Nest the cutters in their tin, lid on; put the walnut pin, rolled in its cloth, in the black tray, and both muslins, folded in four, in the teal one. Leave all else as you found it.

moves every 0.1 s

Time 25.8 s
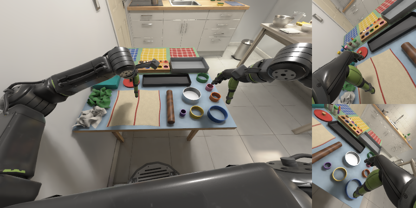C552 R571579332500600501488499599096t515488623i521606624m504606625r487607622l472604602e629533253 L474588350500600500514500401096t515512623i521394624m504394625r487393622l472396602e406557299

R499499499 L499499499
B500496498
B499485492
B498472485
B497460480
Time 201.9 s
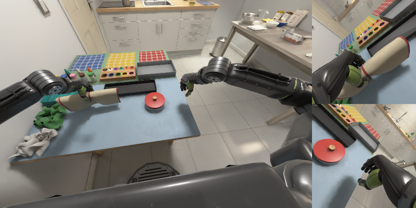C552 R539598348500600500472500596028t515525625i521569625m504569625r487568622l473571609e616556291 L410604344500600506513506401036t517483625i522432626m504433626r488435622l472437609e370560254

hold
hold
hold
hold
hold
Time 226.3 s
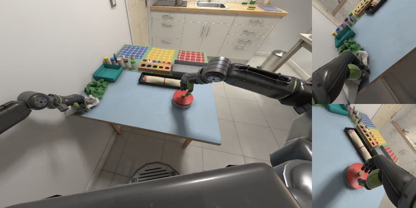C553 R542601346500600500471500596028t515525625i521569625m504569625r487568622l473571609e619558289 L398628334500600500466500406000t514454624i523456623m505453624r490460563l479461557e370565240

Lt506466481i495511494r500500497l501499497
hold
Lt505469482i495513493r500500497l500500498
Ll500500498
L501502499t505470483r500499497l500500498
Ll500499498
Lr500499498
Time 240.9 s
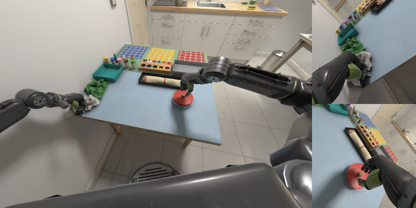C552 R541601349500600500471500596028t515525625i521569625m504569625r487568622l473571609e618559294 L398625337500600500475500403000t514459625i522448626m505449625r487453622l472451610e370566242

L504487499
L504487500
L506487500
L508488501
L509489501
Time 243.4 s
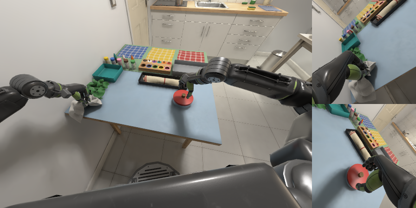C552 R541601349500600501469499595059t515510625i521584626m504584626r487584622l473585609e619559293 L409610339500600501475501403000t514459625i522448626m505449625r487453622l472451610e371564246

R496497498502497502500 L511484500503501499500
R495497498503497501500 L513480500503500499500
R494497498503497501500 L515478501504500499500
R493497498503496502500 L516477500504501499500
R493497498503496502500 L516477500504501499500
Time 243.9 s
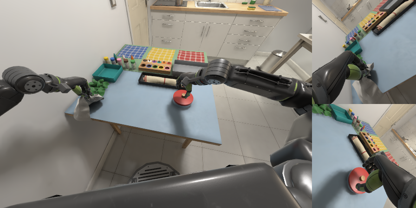C552 R537599349496600506462493592060t515509625i521584626m504584626r487585622l472587609e619559293 L417598340502600509473509404000t514459625i522448626m505449625r487453622l472451610e371562247

R494497497503496502500 L516477500504501499500
R494497497503496502500 L516478500504501499500
R495497498503496502500 L516478501504501498500
R494497498503496502500 L516478501504501498500
R494497497503496502500 L516478501504500499500
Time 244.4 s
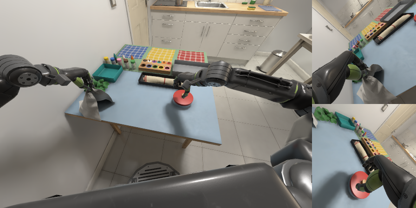C552 R533598348492599511456486589060t515509625i521584626m504584626r487585622l472587609e619560292 L425587341505599516472517405000t514459625i522448626m505449625r487453622l472451610e372561250

R493497497503496502500 L517478502504500499500e501494508
R494497498503496502500 L517480502505501499500
R493497498503496502500 L518480502506502498500
R494497498503496502500 L518480502506502498500
R493496497503496502500 L518481503506501498500
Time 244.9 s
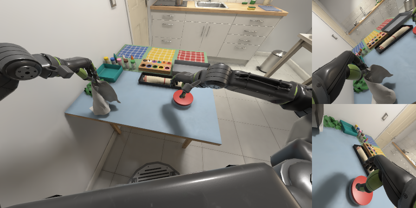C552 R529597347487598516450480584060t515509625i521584626m504584626r487585622l472587609e619561292 L435576343508596526471527408000t514459625i522448626m505449625r487453622l472451610e373559255

R494496498503496502500 L518481504506501498500
R494497498503496502500 L519481504506501498500
R494497498503496502500 L519482503506501498500
R494497497503496502500 L519482503506501497500
R493497497503496502500 L519481504507502497500
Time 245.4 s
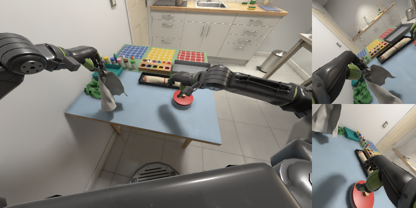C552 R526596347483597520445474579060t515509625i521584626m504584626r487585622l472587609e620561291 L445567346513593535471537412000t514459625i522448626m505449625r487453622l472451610e376559262

R493497498503496502500 L519482504507502498500
R493497498503496501500 L519482504506501498500
R494497497503496501500 L519482504506501498500
R494496497503496502500 L518482504506501498500
R494496498503496502500 L518482503506501498500
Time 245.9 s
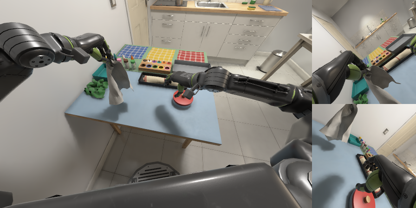C552 R522594346478595524439467572060t515509625i521584626m504584626r487585622l472587609e619562292 L456556349517587546470550419000t514459625i522448626m505449625r487453622l472451610e380558270

R494497498503496502500 L517484503506501498500
R495498498503497502500 L515486503505501498500
R496498498502498501500 L512488502504501498500
R497498499501498501500 L509490501503501499500
R498498499 L506493501502501499500
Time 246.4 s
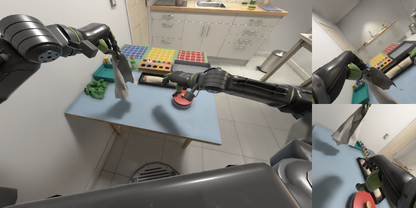C552 R519594346475593527436463568060t515509625i521584626m504584626r487585622l472587609e619563292 L463550351521583552470556423000t514459625i522448626m505449625r487453622l472451610e384557276

R499499499501499500500 L503495500
L502497499501500500500
hold
hold
hold
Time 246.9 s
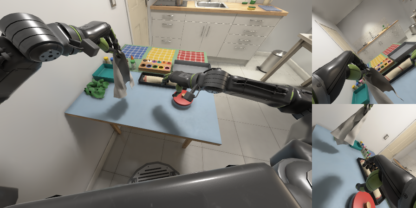C552 R519594346475593527436463567060t515509625i521584626m504584626r487585622l472587609e619563292 L464549352521582553470557424000t514459625i522448626m505449625r487453622l472451610e385557277

hold
hold
hold
hold
L499499499
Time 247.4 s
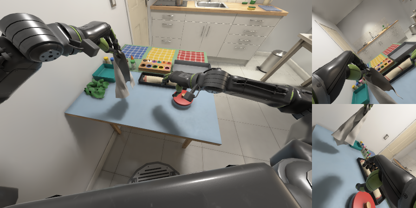C552 R519594346475593527436463567060t515509625i521584626m504584626r487585622l472587609e619563292 L464549352521582553470557424000t514459625i522448626m505449625r487453622l472451610e385557277

hold
R500498499 L499500498
hold
hold
hold
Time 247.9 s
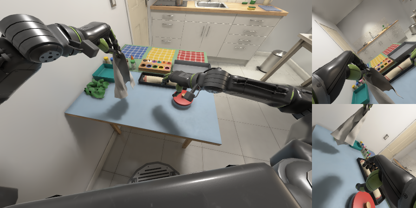C552 R519593346475593527436463567060t515509625i521584626m504584626r487585622l472587609e619563292 L464549351521582553470557424000t514459625i522448626m505449625r487453622l472451610e384557277

hold
hold
hold
hold
hold
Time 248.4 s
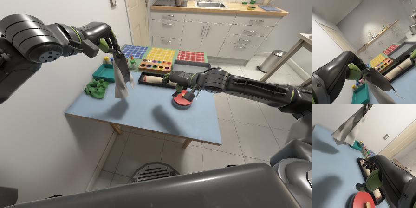C552 R519593346475593527436463567060t515509625i521584626m504584626r487585622l472587609e619563292 L464549351521582553470557424000t514459625i522448626m505449625r487453622l472451610e384557277

hold
hold
hold
hold
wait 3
R500499499500501501500t500502500m500499500r500498500l500497500 L500498500
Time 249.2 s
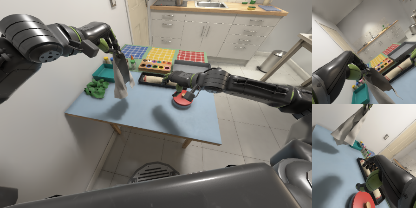C552 R519593346475593527436463567060t515509625i521584626m504584626r487585622l472587609e619563292 L464549351521582553470557424000t514459625i522448626m505449625r487453622l472451610e384557277

R499499499499501502500t500510500i500496500m500497500
R498498500499502503500t500502500i500498500 L500499500500499500500
R497497501499503503500t500510499i500495499m500497499 L501499500500498500500
R496497500498504504500t500497500i500500499m500499500 L501499500500498500500
R496497501497505506500i500501500 L501499501500498500500
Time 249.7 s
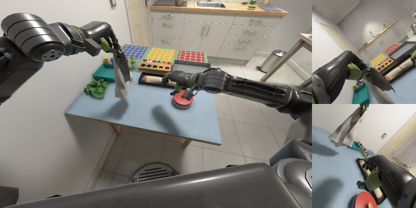C552 R518593346471592526440461570048t515517624i521580625m504581625r487583622l472584609e619564292 L464549352520582553471557423000t514459625i522448626m505449625r487453622l472451610e385557278

R495496501497506507500m500501500 L501499501501497500500
R494496501497507508500 L501498502501496500500
R493496501496508508500 L501499502500496500500e503495504
R494496502496508508500 L502499502500497500500e503496504
R494495501496507508500e496503504 L502498502500497500500
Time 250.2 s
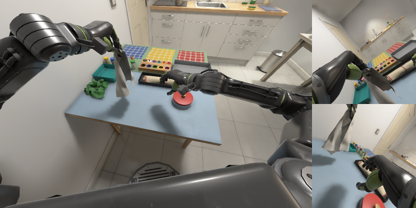C552 R514591348460589524458459581054t515512625i521582625m504582625r487583622l472584609e617567293 L465549354517582555476557422000t514459625i522448626m505450625r487453622l472451610e387556280

R494496501496507508500e496503504 L501499502500497500500
R493496501497507508500 L501498502500496500500
R493496501497507508500 L502499502500496500500
R494496501496507508500 L502499502501497500500
R494496501496507508500 L501499502501497500500
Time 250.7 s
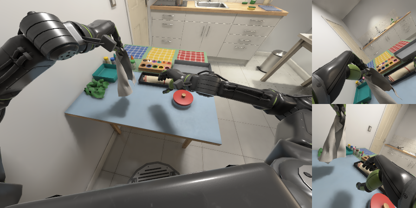C552 R510589349450583524475460588055t515512625i521582625m504582625r487583622l472584609e614570296 L465549356513582556481557420000t514459625i522448626m505450625r487453622l472451610e390555283

R494496501497507508500 L501498501500497500500
R493496501496507508500 L502498502500496500500
R493496502496508508500 L501499502500496500500
R494496502496508508500 L501499502500497500500
R494496501497507508500 L502499502500497500500
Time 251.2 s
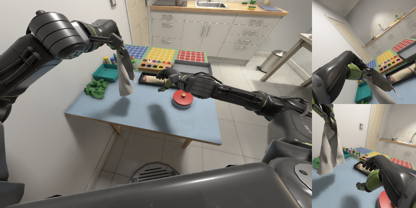C552 R507587350441577526495464593055t515512625i521582625m504582625r487583622l472584609e610575298 L466549357509582556487557419000t514459625i522448626m505450625r487453622l472451610e392555286

R493496500497507508500 L502498502500496500500
R493496501496507508500 L501498502500496500500
R493496501496507508500 L501499502500497500500
R494497501497507508500 L501499502501497500500
R494496501497507508500e490506505 L502499502501497500500
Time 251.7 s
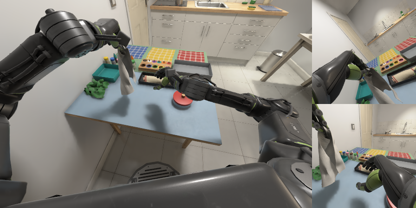C552 R503585351433569529512471595055t515512625i521582625m504582625r487583622l472584609e605581301 L467549359506582557492557419000t514458625i522448626m505450625r487453622l472451610e395554288

R493496501496508508500 L502499501500496500500
R493496501496508508500 L501498502500496500500
R493496501496507508500 L501498502500497500500
R493496501497507508500 L502499502500497500500
R493496501497507508500 L502499502500496500500
